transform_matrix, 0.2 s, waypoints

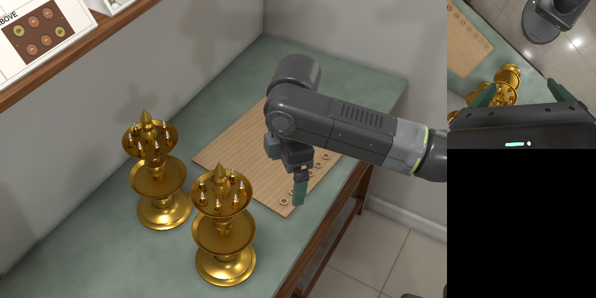R 463 -57 1207, 0 0 -100, -56 83 0, 110. Base. Camera 346 550 1912, 26 -65 -72, -94 -34 -4
matrix: -0.828 -0.561 0.004 0.463 -0.561 0.828 0.001 -0.057 -0.003 -0.001 -1.000 1.207; gripper: 0.110
base: 0.000 0.000 0.000

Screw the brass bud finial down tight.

matrix: -0.827 -0.562 -0.003 0.460 -0.562 0.827 0.001 -0.057 0.002 0.003 -1.000 1.208
base: 0.000 -0.001 0.000
